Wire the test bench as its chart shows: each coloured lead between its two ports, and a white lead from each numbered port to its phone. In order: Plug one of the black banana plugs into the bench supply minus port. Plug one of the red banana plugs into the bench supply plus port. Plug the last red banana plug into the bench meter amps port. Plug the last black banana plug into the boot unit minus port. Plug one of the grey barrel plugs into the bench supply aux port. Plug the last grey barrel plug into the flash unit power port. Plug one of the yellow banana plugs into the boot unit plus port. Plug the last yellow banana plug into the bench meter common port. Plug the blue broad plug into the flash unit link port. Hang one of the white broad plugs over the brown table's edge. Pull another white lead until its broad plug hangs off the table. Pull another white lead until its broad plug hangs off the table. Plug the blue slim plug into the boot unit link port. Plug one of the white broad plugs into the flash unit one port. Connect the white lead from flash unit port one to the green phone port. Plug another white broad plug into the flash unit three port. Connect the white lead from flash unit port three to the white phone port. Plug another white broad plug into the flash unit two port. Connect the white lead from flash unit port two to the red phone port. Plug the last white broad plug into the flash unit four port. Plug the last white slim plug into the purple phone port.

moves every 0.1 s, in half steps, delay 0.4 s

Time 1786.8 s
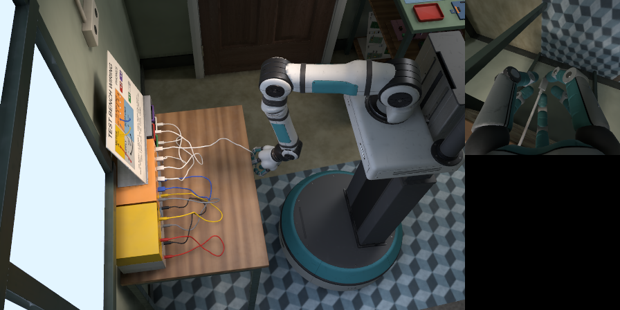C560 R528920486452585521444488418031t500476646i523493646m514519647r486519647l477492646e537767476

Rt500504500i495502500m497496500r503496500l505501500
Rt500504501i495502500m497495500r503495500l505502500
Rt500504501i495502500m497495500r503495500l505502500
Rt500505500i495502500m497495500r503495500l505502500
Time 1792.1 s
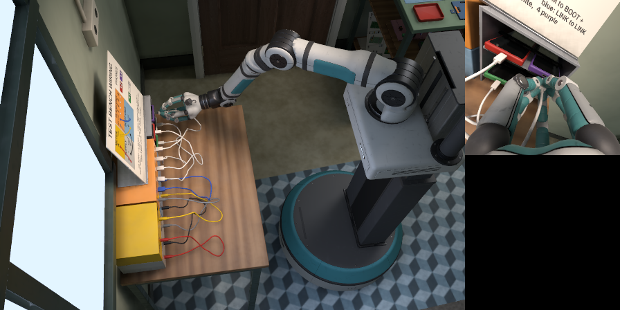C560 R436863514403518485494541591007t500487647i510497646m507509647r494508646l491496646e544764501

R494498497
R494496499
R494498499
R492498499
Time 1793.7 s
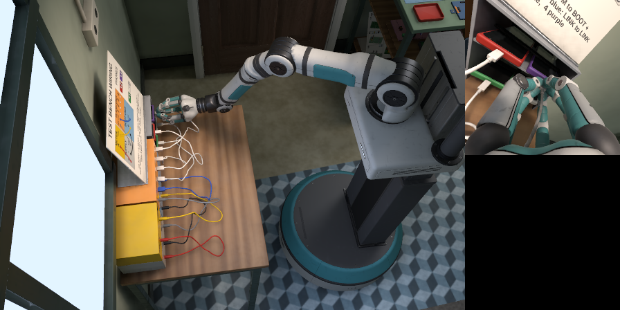C560 R433863514401513490494529596006t500488647i510497646m506509647r494507646l491497646e544769498

hold
R496494498
R502494498
R504496499t500508494i489503492m493489491r507491492l509503493
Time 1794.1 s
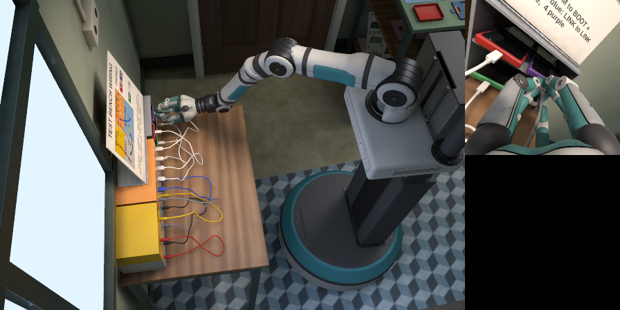C560 R432863513401513490494529596006t500488647i510497646m506509647r494507646l491497646e544769498

Rt500498498i501499497m500500496r499502497l498500498
Rt500492500i510496500m506507499r494509500l490497501
Rt500491501i511496501m507508500r493510501l489497502
Rt500492501i511496502m507508501
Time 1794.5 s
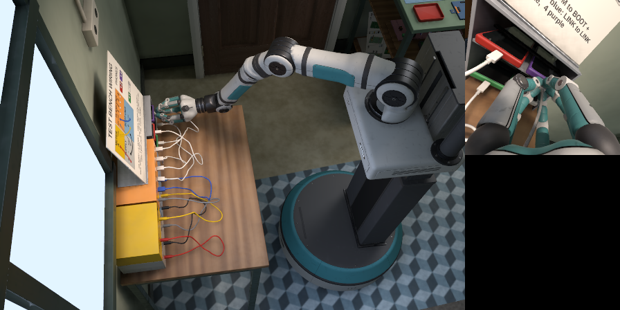C560 R432863513401513490494529596006t500487647i510497646m506509647r494507646l491497646e544769498

Rt500497500i505498501m503504501r497504501
hold
R504496500t500499500i501500500m501501500r499502500l498499499
R514494500t500495500i504499500m503504500r497505500l495498499
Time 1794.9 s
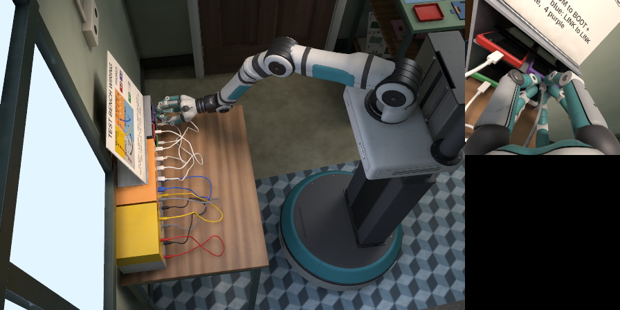C560 R432863513401513490494529596023t500480647i518494646m511515646r489515646l482494646e543768498

R528490501i505499500l495498500
R544482503t500496500
R558472505500498496500i502499500
R567450508501498492500
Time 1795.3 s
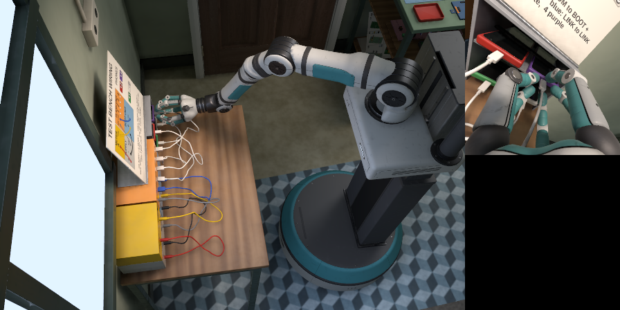C560 R433863513401513490494529596031t500477646i522493646m514519646r486519646l478493646e544767498

R572428505499500490500
R580416490496502487500
R583414466487504488500
R577430435477508491500
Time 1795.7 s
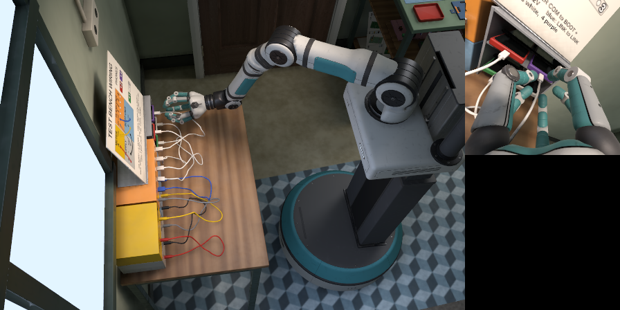C560 R443859514402515489494529596039t500473646i526492646m516522646r484522647l474491647e544760501

R566448405467510492500
R560460391465510494500
R558462386466510496500
R558464386468510496500
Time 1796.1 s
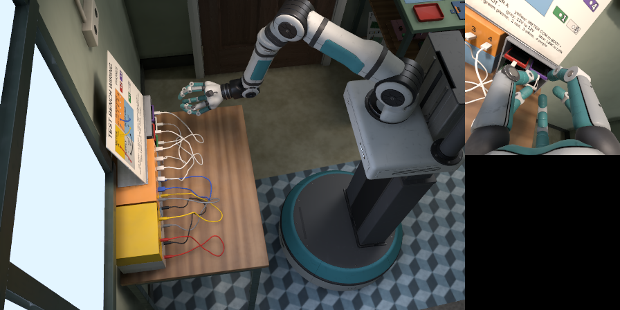C560 R460842511403523491500535594039t500473646i526492646m516522646r484522647l474491647e549733502

R558466386470508496500
R558466388472506497500
R556466390474504499500
R553468398478502501500
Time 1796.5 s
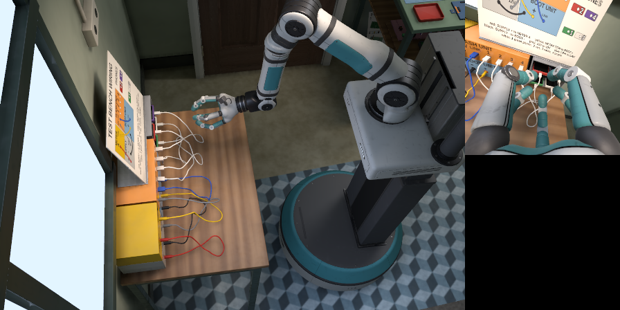C560 R475832484404526493510560580039t500473646i526491646m516522646r484522647l474491647e550715485

R550472409482500502500
R536478434486500500500
R521486460492500501500
R510492483
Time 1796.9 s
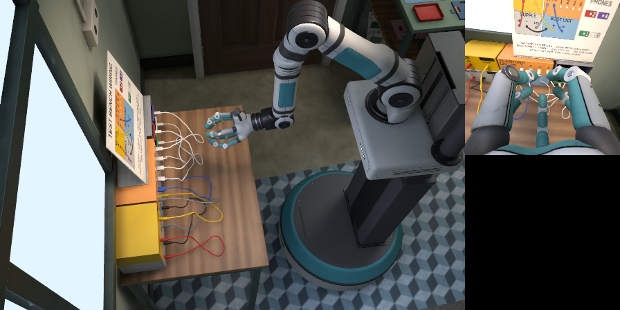C560 R486826463404527492514572568039t500473646i526491646m516522646r484522647l474491647e552708470

hold
hold
hold
hold
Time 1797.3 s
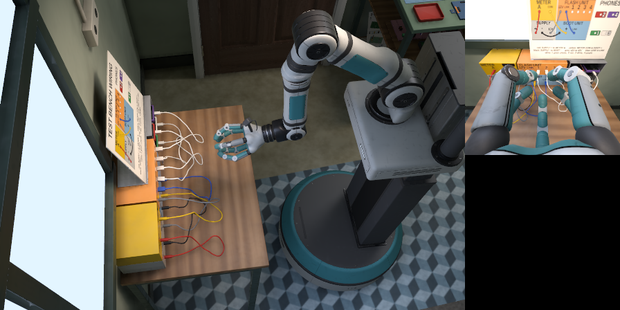C560 R493822450404526490514578561039t500473646i526491646m516522646r484522647l474491647e554704458

hold
hold
R501498504
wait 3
Rt500496500i504499500m502503500r498503500l496499500
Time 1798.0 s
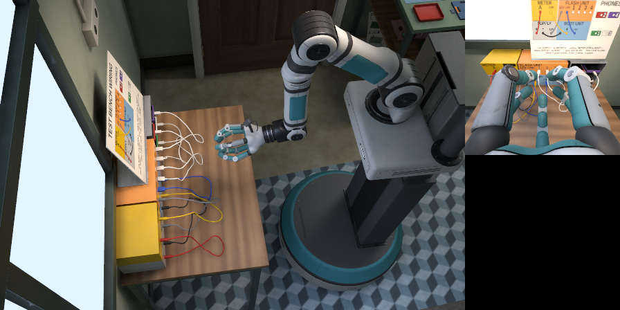C560 R493822450404525490514578561039t500473646i526491646m516522646r484522647l474491647e554704457

Rt500493500i507498500m504506500r495506500l493498500
Rt500490500i510497500m506508500r494508500l490497500
Rt500489500i511496500m507510500r493509500l489496500
Rt500489500i512496500m507510500r493510500l488496500
Rt500488500i512496500m507510500r493510500l488496500
Rt500488500i512496500m507510500r493510500l488496500
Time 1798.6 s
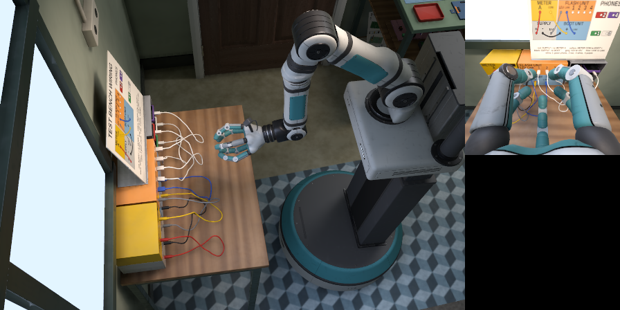C560 R493822450404525490514578561051t500466646i531490646m520527646r481527646l469490647e554704457

Rt500488500i511496500m507510500r493510500l489496500
Rt500489500i511496500m507510500r493510500l489497500
Rt500489500i511496500m507510500r492510500l488497500
Rt500489500i512497500m507510500r492510500l488496500
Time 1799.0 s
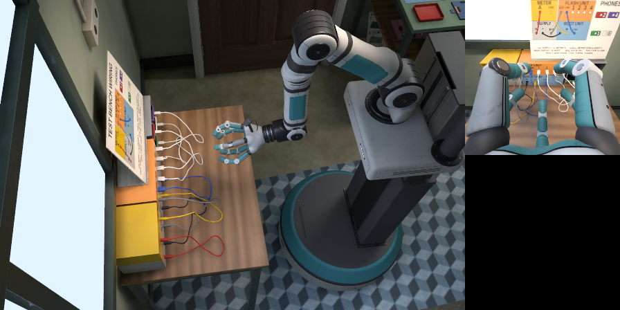C560 R493822450404525490514578561079t500452646i545485646m528538647r473538647l455485647e554704457

Rt500489500i512497500m507510500r493510500l488496500
Rt500489500i512497500m507510500r493510500l489496500
Rt500488500i511496500m507510500r493510500l489496500
Rt500489500i511496500m507510500r493510500l489496500
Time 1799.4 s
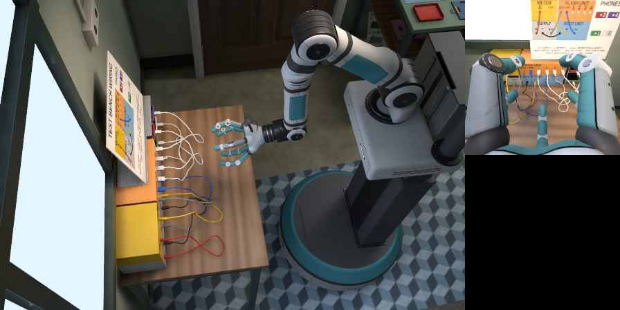C560 R493822450404525490514578561107t500438647i558481647m536549647r464549647l442481647e554704457

Rt500490501i511496500m507509500r493509500l489496500
Rt500488500i511496500m507509500r493509500l489497500
Rt500490500i511497500m506509500r494509500l489497500
Ri507498500
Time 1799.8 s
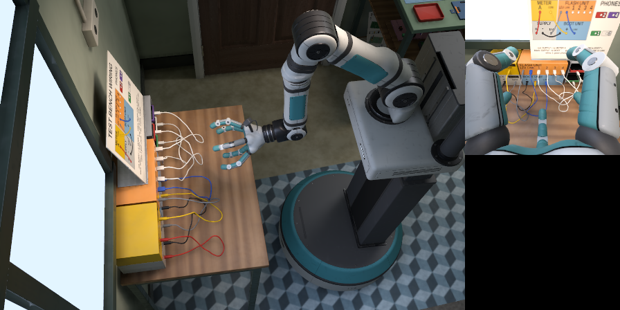C560 R493822450404525490514578561136t500424647i572477647m544561647r456561647l428477647e554704457

Rt500497500
hold
Rl501500500
hold
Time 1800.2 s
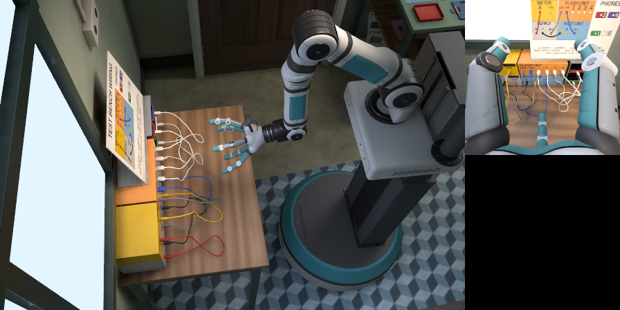C560 R493822450404525490514578561158t500412647i584473647m552572647r448572647l416473647e554704457

hold
hold
hold
hold
